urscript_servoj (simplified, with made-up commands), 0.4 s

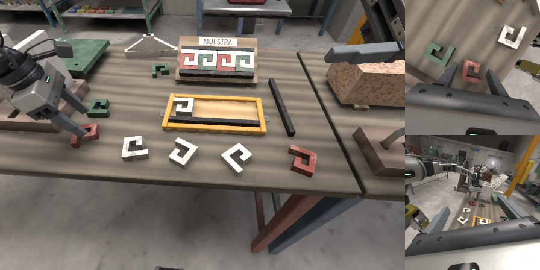R joints 43 33 -5 99 -56 88 -66, 416 -138 282, -11 99 -7, 91 13 40, 110. L joints 96 77 -98 109 -79 73 -38, 416 310 57, 11 -29 -95, -93 -36 0, 66. Torso joints 360. Base. Camera 117 6 379, 64 5 -76, 7 -100 0
right: servoj([0.7573, 0.5694, -0.0927, 1.7354, -0.9806, 1.5302, -1.1452])
right: rq_move(0)
left: servoj([1.6689, 1.3354, -1.7119, 1.9026, -1.3718, 1.2666, -0.6672])
left: rq_move(101)
set_torso([0.360])
set_base([0.000, 0.000, 0.0000])

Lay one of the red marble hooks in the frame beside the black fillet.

left: servoj([1.6121, 1.3258, -1.7330, 1.8891, -1.3999, 1.2018, -0.6911])
